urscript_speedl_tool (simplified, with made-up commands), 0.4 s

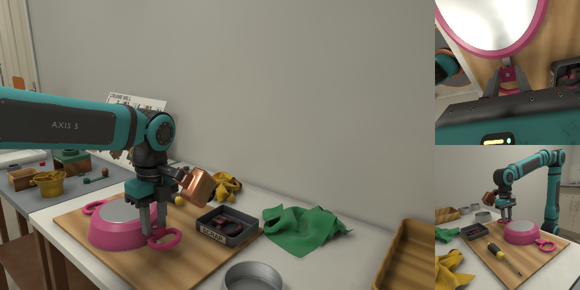R -136 372 592, 0 100 0, 65 0 76, 32. Camera 440, 1 29 96, 100 -2 0

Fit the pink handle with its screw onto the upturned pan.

speedl(in_tool([-0.001, 0.002, 0.022, 0.02, -0.02, -0.05]), a=5)
rq_move(191)
